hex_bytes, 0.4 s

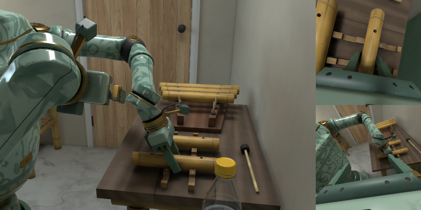R -127 186 558, 6 44 90, 99 9 -11, 110. L 54 459 764, 44 90 -7, -15 0 -99, 49. Base. Camera 1287, 0 35 94, 100 0 0

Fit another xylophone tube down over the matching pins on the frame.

8008008008008008000007F87FE80C800800800EA3800800800
